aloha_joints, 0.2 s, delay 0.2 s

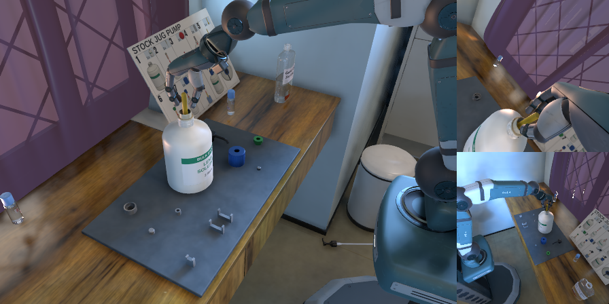R joints -3 11 95 33 0, 637 45 262, 7 0 -100, 100 6 7, 21, tips 15 29 125, 24 65 126, 6 65 125. Torso joints 466. Base. Camera 251 712 721, 30 -72 -63, -92 -38 0
[-0.052, 0.190, 1.666, 0.573, -0.008, 0.22, 0.015, 0.029, 0.125, 0.024, 0.065, 0.126, 0.006, 0.065, 0.125, 0.466, 0.000, 0.000, 0.000]

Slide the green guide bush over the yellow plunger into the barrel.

[-0.033, 0.170, 1.591, 0.673, -0.010, 0.45, 0.015, 0.017, 0.125, 0.024, 0.075, 0.126, 0.006, 0.075, 0.125, 0.466, 0.000, 0.000, 0.000]
